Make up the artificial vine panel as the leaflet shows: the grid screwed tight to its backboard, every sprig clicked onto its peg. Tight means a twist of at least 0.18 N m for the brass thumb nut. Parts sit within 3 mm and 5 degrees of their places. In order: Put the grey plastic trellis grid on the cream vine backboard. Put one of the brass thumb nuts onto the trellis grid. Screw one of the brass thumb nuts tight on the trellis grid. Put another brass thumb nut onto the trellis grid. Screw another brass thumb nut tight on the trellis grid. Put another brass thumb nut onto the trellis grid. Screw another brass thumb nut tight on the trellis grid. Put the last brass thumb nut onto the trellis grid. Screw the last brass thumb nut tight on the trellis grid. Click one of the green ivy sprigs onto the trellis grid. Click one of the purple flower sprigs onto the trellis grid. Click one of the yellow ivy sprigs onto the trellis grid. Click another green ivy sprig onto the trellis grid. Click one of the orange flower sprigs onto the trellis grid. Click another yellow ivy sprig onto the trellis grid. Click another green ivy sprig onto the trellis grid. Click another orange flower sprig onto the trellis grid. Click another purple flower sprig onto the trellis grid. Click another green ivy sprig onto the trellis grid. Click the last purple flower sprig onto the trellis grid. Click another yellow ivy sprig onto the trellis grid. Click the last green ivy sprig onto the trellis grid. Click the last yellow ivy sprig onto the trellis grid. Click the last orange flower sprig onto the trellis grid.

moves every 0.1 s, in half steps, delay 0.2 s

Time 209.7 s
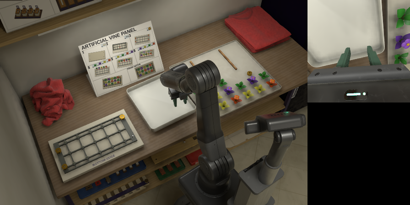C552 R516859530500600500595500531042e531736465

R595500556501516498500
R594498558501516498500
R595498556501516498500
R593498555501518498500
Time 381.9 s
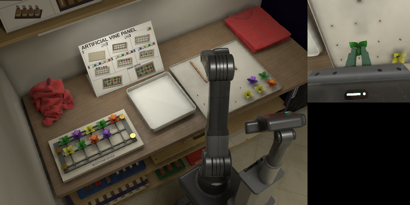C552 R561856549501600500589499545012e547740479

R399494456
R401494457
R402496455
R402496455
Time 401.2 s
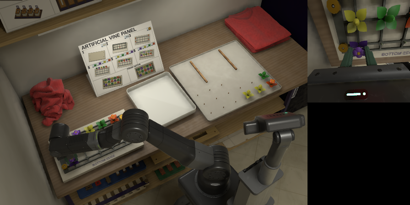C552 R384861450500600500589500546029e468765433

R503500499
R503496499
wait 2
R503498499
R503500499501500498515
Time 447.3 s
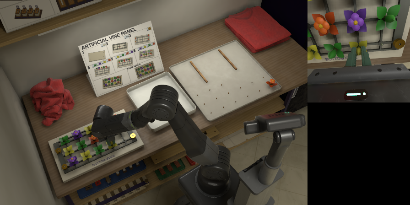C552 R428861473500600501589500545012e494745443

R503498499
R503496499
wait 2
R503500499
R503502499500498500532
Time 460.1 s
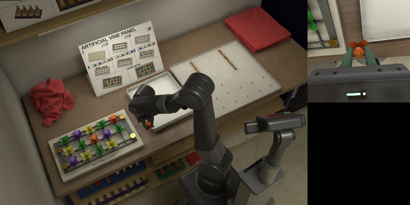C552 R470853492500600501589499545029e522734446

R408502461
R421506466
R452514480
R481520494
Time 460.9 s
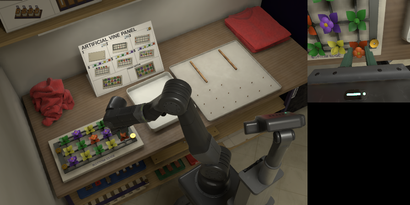C552 R443857480500600500589500545029e505739445

hold
hold
R505498502
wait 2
R503500499
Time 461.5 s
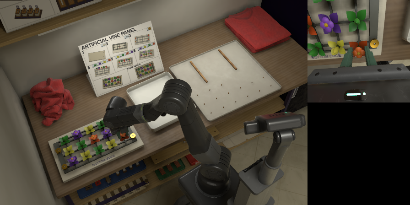C552 R443857481500600500589500545029e505739445

hold
hold
R503506499
R503514499
R503518499
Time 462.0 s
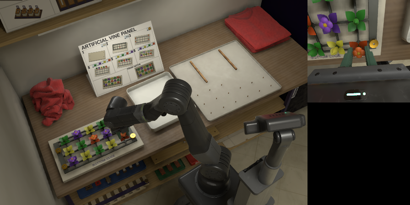C552 R443857481500600500589500545029e505739445

R502518501
R502518501
R503514499
R503508499
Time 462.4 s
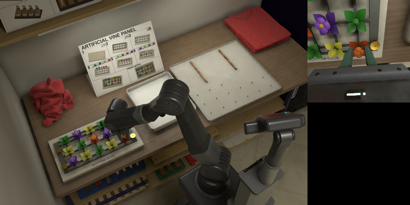C552 R443861481500600500589500545029e503740445

hold
R503502499
R503498499
hold
hold
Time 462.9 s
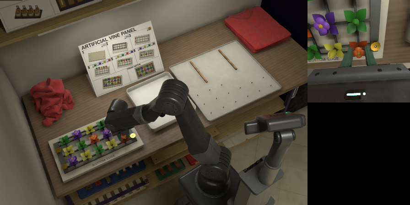C552 R443861481499600500589501545029e503741446

R503500499
R503502499501500498515
hold
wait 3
R502500501
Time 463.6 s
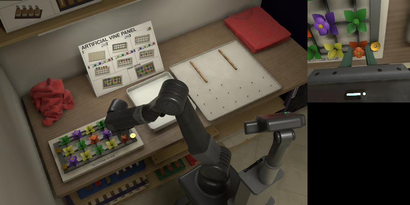C552 R443862481499600500589500545041e503741446

hold
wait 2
R503482499
R503462499
R500440500
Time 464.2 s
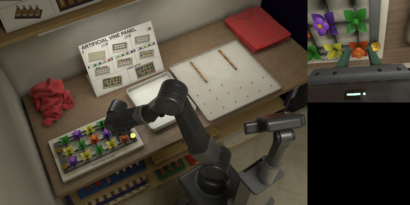C552 R443862481500600500589500545044e502741446

R493424501500500500526
R477416503
R459416503
R440426506
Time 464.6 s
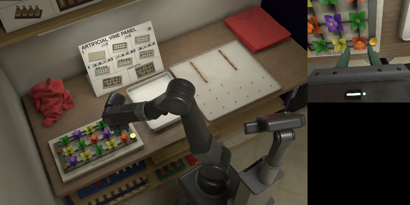C552 R442848481500600501589500545044e508738444

R430436508
R431444506
R438452505
R456464504
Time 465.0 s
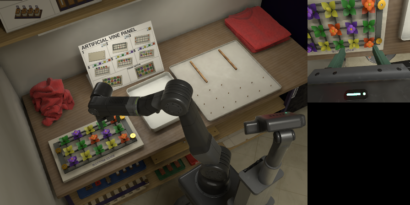C552 R428833482500600501589500545070e506739444

R474476504
R491488500
hold
R503498499
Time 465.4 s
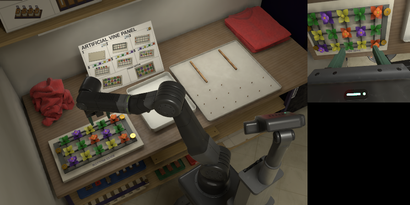C552 R420826483500600501589500545070e500742444

R502498501
hold
hold
hold
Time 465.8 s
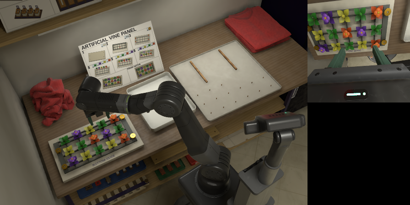C552 R419826483500600501589500545070e500742444

hold
hold
hold
hold
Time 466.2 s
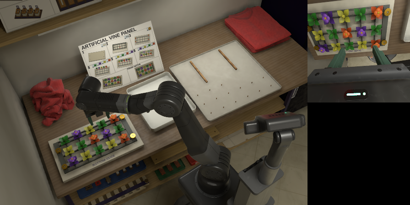C552 R419826483500600501589500545070e500742445

done
